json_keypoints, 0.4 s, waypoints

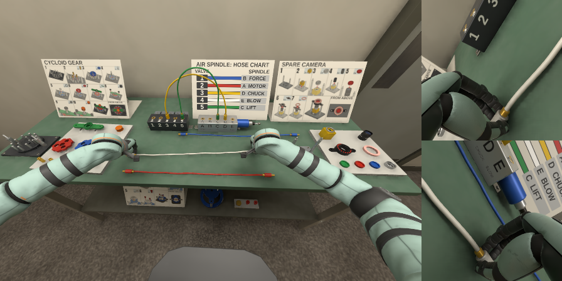R 549 -175 15, 5 -22 -98, 100 8 4, 10, tips 12 27 104, 18 49 105, 3 50 105. L 504 371 15, 2 22 -98, -100 -9 -4, 10, tips 12 -26 104, 19 -48 105, 4 -49 105. Base. Camera 144 5 515, 67 3 -74, 5 -100 -1
{"right": {"points": [542.5, -148.8, 131.8, 534.0, -175.9, 14.2, 564.3, -173.4, 15.4], "thumb": [11.9, 26.8, 104.0], "index": [18.3, 49.3, 105.2], "middle": [3.4, 50.3, 104.9]}, "left": {"points": [501.5, 344.5, 131.9, 488.7, 369.6, 14.2, 518.7, 372.2, 15.4], "thumb": [12.2, -26.1, 104.1], "index": [19.1, -48.5, 105.4], "middle": [3.9, -49.1, 105.3]}, "base": [0.0, 0.0, 0.000]}

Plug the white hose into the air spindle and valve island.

{"right": {"points": [556.2, -173.0, 151.4, 540.7, -172.1, 32.0, 560.6, -171.3, 31.1], "thumb": [13.8, 39.8, 100.0], "index": [17.3, 40.2, 102.2], "middle": [3.6, 45.6, 102.8]}, "left": {"points": [509.6, 370.1, 151.0, 494.7, 366.9, 31.5, 514.6, 368.6, 30.7], "thumb": [14.2, -39.1, 100.1], "index": [17.2, -39.5, 102.4], "middle": [3.4, -42.5, 102.6]}, "base": [0.0, 0.2, 0.000]}
